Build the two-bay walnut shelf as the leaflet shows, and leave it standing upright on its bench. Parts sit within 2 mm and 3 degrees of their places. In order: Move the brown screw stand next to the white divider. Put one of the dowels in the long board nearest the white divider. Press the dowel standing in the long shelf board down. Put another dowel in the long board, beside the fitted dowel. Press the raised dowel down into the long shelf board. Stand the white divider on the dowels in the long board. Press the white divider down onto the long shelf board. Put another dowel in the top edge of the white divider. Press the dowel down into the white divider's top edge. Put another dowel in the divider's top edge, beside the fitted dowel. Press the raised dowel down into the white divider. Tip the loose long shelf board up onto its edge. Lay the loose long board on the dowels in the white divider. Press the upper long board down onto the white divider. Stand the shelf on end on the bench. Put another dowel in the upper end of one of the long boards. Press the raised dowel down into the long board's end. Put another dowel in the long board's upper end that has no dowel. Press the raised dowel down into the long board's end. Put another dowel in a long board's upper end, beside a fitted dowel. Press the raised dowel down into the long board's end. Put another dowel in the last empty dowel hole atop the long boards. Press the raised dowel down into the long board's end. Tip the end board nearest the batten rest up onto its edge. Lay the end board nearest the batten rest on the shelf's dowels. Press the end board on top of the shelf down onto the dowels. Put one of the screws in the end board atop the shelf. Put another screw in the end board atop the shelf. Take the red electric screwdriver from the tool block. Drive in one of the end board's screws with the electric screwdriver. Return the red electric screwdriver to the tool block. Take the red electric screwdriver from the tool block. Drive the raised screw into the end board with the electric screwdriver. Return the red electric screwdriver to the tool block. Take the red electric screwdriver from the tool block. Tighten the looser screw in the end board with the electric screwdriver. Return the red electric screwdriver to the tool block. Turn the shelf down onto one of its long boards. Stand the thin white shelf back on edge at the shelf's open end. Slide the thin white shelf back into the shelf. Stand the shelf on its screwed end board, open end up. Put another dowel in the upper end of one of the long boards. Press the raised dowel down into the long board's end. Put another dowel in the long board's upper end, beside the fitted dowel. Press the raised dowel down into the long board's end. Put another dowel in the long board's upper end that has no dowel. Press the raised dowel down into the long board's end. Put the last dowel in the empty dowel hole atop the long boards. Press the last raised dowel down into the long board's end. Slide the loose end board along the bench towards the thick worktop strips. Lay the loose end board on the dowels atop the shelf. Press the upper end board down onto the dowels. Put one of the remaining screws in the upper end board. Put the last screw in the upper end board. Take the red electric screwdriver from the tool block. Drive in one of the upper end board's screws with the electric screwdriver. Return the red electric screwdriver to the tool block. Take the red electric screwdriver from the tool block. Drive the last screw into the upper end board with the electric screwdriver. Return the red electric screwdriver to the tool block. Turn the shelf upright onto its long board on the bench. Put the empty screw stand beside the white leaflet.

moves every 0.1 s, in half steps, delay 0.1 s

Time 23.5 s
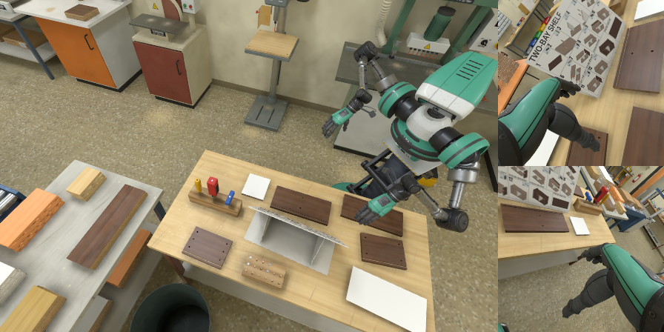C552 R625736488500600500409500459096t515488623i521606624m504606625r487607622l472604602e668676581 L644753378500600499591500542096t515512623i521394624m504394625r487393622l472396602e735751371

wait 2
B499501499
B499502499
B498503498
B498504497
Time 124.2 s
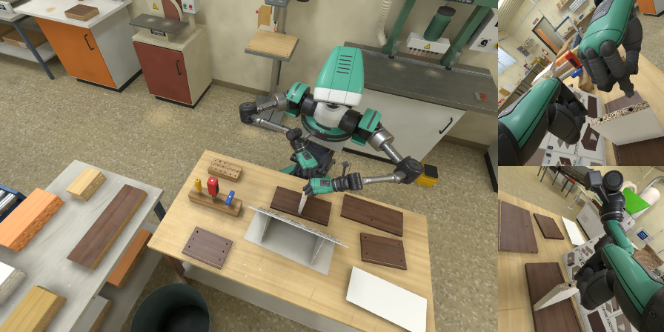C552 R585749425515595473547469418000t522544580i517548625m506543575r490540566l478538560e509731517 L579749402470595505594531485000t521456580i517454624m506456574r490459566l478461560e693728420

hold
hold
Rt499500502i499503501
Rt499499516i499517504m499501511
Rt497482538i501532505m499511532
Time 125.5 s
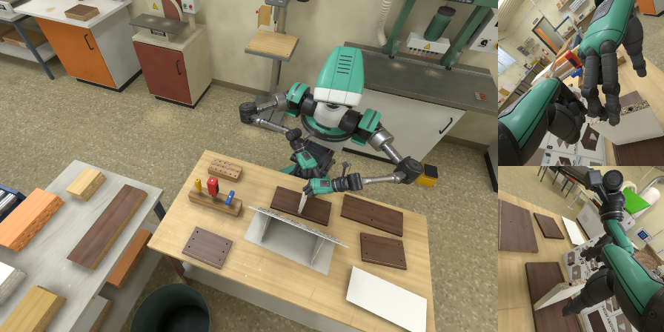C552 R585749425515595473547469418096t515488623i524605624m507606625r490540566l478539560e509732517 L579749402470595505594531485000t521456580i518452625m506456574r490459566l478461560e693728420

R455500534e479498554
R433500552
R421500560
R430502553
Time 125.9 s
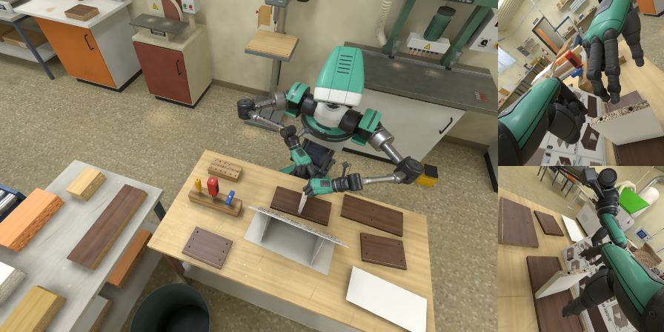C552 R575749433515595473547469418096t515488623i524606624m507606625r490540566l478539560e504732533 L579749402470595505594531485000t521456580i518452625m506456574r490459566l478461560e693728420

R449500538
R473500521
hold
hold
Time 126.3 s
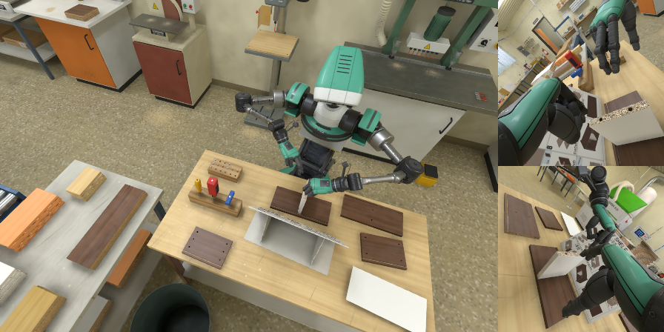C552 R565749440515595473547468418096t515488623i524606624m507606625r490540566l478539560e502733542 L579749402470595505594531485000t521456580i518452625m506456574r490459566l478461560e693728420

hold
hold
hold
R500498500
hold
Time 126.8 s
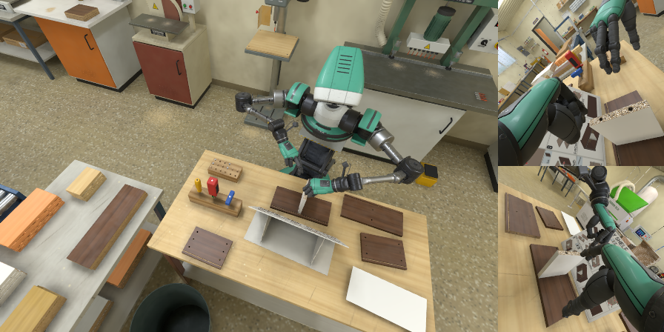C552 R565749440515595473547469418096t515488623i524606624m507606625r490540566l478539560e502733542 L579749402470595505594531485000t521456580i518452625m506456574r490459566l478461560e693728420

hold
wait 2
B499501499
B496508499
R502498500 B491518500
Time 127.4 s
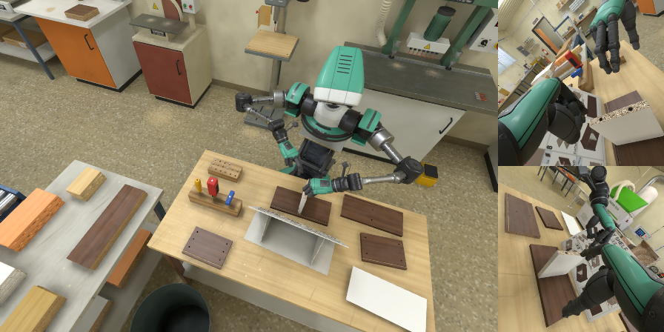C552 R566749440516595473547469418096t515488623i524606624m507606625r490540566l478539560e504733542 L580750402470595505594530484000t521456580i518452625m506456574r490459566l478461560e694728420

B486528500
B483536500
B481541499
B480541499
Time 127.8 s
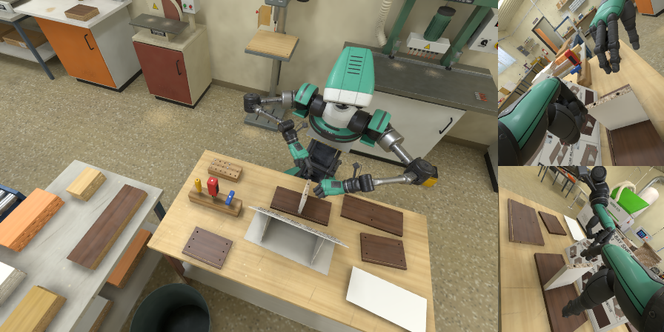C552 R582749438515595473547469418096t515488623i524606624m507606625r490540566l478539560e519733540 L596749400470595505594531484000t521456580i518452625m506456574r490459566l478461560e710728418

B481538500
R498500502 B485531500
B489522500
B494511500
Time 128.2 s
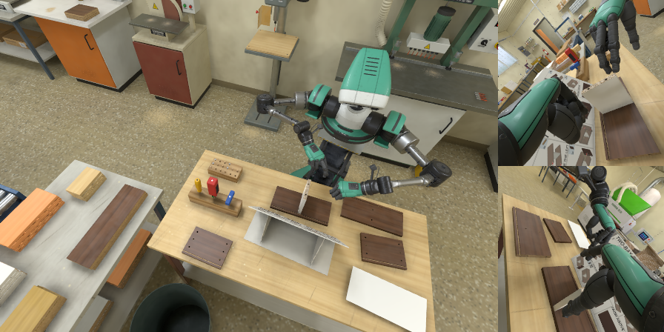C552 R598749437515595473547469417096t515488623i524606624m507606625r490540566l478539560e534733538 L612749399469595505594531484000t521456580i518452625m506456574r490459566l478461560e725728417

hold
hold
hold
hold
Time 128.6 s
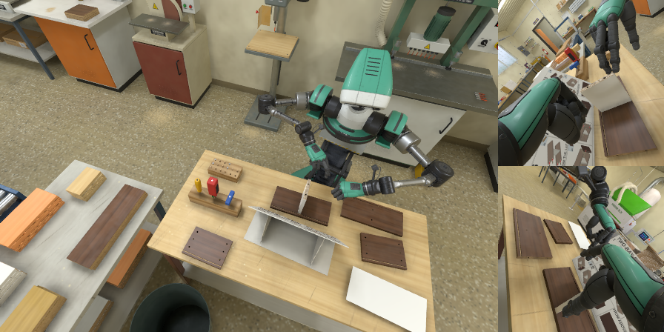C552 R597749437516595473547469417096t515488623i524606624m507606625r490540566l478539560e535733538 L611749399470595505594530484000t521456580i518452625m506456574r490459566l478461560e725728417

hold
hold
hold
hold
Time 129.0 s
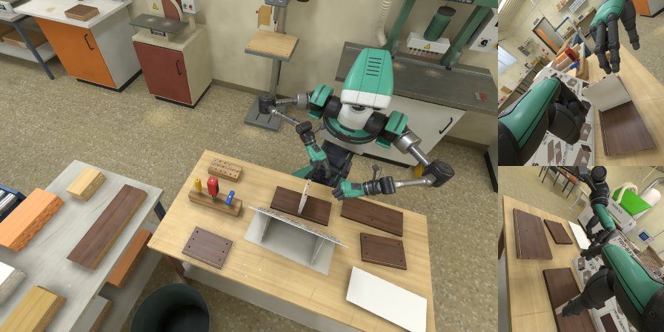C552 R598749437515595473547469417096t515488623i524606624m507606625r490540566l478539560e535733538 L612749399470595505594531484000t521456580i518452625m506456574r490459566l478461560e726728417

hold
hold
hold
hold
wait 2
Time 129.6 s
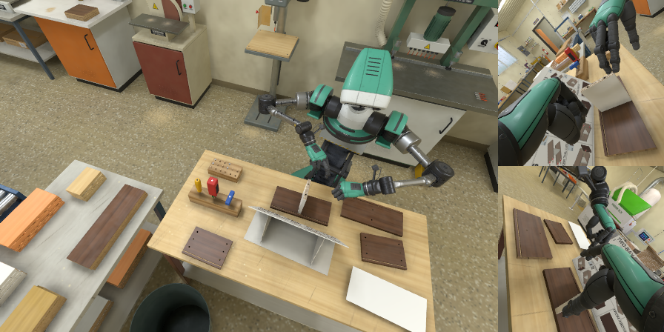C552 R598749437515595473547469417096t515488623i524606624m507606625r490540566l478539560e535733538 L612749399470595505594531484000t521456580i518452625m506456574r490459566l478461560e726728417

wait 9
R473504505502508500500t500509501i500493501m500496500
R444508511504516501500t500515501i500487501m500490500
R417512517506524499500t500515501i500486501m500488500
R400514521508530499500t500513500i500489500m500488500
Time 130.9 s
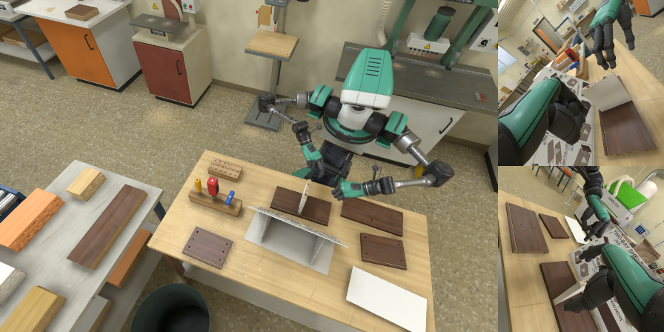C552 R587751439513596474538471412079t515502624i524593626m507597625r490540566l478539560e535733545 L612749399470595505594531484000t521456580i518452625m506456574r490459566l478461560e726728417

R392518522510532499500t500513500i500489500m500488500
R390518520510532499500t500514500i500489500m500488500
R390518520510534499500t500514500i500489500m500488500
R390518520508534501500t500511500i500488500m500488500
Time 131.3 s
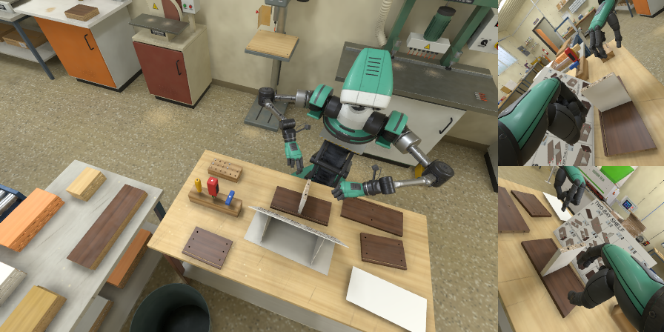C552 R564755443508597478515477404049t515517624i524580626m507582625r490540566l478539560e536732557 L612749399470595505594531484000t521456580i518452625m506456574r490459566l478461560e726728417

R392516520508532501500t500509500i500488500m500488500
R392516520510532499500t500509500i500487500m500488500
R390518520510532499500t500508500i500494500m500488500e504492519
R390518520510532501500t500503500i500494500m500495500e504492517
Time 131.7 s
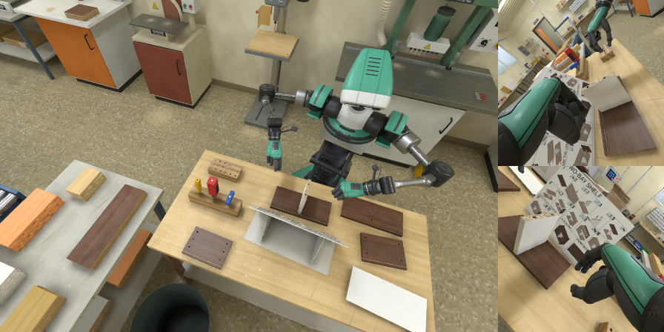C552 R541759448505599483492484402023t515529625i524565626m507567626r490540566l478539560e537732563 L612749399470595505594531484000t521456580i518452625m506456574r490459566l478461560e726728417

R390516522508534501500t500503500m500495500
R392516520508534501500t500502499i500496499m500499499r500500499l501500499
R392518520510532501500t500501500i500499500m500498500r500500501l501500500
R393518518510532499500t500502499i500498499m500499499r501500500
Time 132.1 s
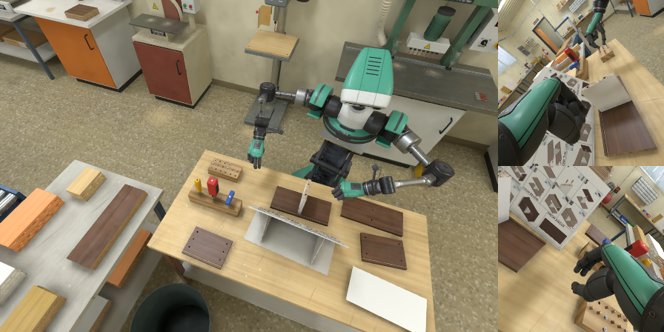C552 R517762453501599489469490406016t515532624i524561625m506563625r490540565l479539559e537731563 L612749399470595505594531484000t521456580i518452625m506456574r490459566l478461560e726728417

R391518518510532499500t500502500m500498500r500500498l500500499
R390518520510532501500t500501500i500499500m500499500r499500500l500500501
R392516520508532501500t500502500r500500499l500500499
R395518518508532501500t499499500i500502500r500500501l500500501e496498471
